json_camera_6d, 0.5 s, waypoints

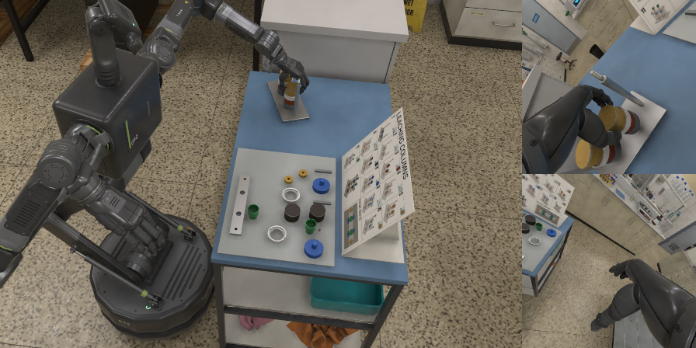R -268 125 1009, -4 65 76, 95 27 -18, 96, tips 15 -12 123, 21 106 124, 4 106 125, -13 107 122, -28 104 102. L 120 -329 1845, -1 57 82, -99 -13 7, 52, tips 16 -14 124, 24 -80 126, 6 -80 125, -10 -43 56, -22 -42 51. Base. Camera 1283, 3 -65 -76
{"right": {"position": [-0.268, 0.125, 1.009], "rotation": [0.322, -0.709, 0.628, 0.946, 0.267, -0.184], "gripper": 0.096, "thumb": [0.015, -0.012, 0.123], "index": [0.021, 0.106, 0.124], "middle": [0.004, 0.106, 0.125], "ring": [-0.013, 0.107, 0.122], "little": [-0.028, 0.104, 0.102]}, "left": {"position": [0.120, -0.329, 1.845], "rotation": [-0.151, 0.814, -0.561, -0.988, -0.133, 0.074], "gripper": 0.052, "thumb": [0.016, -0.014, 0.124], "index": [0.024, -0.080, 0.126], "middle": [0.006, -0.080, 0.125], "ring": [-0.010, -0.043, 0.056], "little": [-0.022, -0.042, 0.051]}, "base": [0.000, 0.000, 0.000]}

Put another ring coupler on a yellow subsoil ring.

{"right": {"position": [-0.268, 0.125, 1.009], "rotation": [0.322, -0.709, 0.627, 0.946, 0.267, -0.184], "gripper": 0.096, "thumb": [0.015, -0.012, 0.123], "index": [0.021, 0.106, 0.124], "middle": [0.004, 0.106, 0.125], "ring": [-0.013, 0.107, 0.122], "little": [-0.028, 0.104, 0.102]}, "left": {"position": [0.124, -0.347, 1.800], "rotation": [-0.152, 0.813, -0.563, -0.988, -0.134, 0.072], "gripper": 0.068, "thumb": [0.015, -0.005, 0.124], "index": [0.024, -0.088, 0.126], "middle": [0.006, -0.089, 0.125], "ring": [-0.010, -0.041, 0.063], "little": [-0.021, -0.039, 0.058]}, "base": [0.000, 0.000, 0.000]}
